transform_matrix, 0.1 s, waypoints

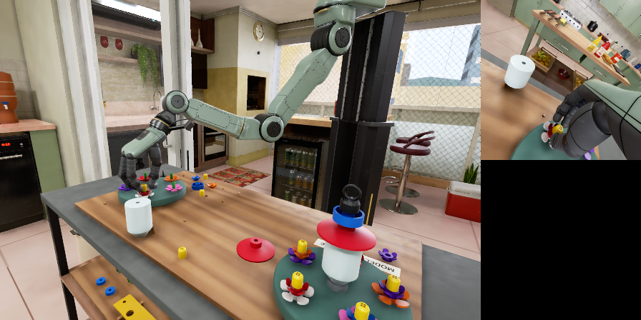R 767 106 84, 0 0 -100, 91 41 0, 20, tips 19 37 149, 30 75 150, 8 77 150, -13 49 72. Base. Camera 725 826 345, -33 -91 -26, -94 33 3
matrix: -0.406 0.914 -0.002 0.767 0.914 0.406 0.002 0.106 0.003 -0.001 -1.000 0.084; gripper: 0.020; thumb: 0.019 0.037 0.149; index: 0.030 0.075 0.150; middle: 0.008 0.077 0.150; ring: -0.013 0.049 0.072
base: 0.000 0.000 0.000

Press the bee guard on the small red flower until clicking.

gripper: 0.019; thumb: 0.020 0.037 0.149; index: 0.031 0.076 0.150; middle: 0.008 0.075 0.150; ring: -0.013 0.049 0.077
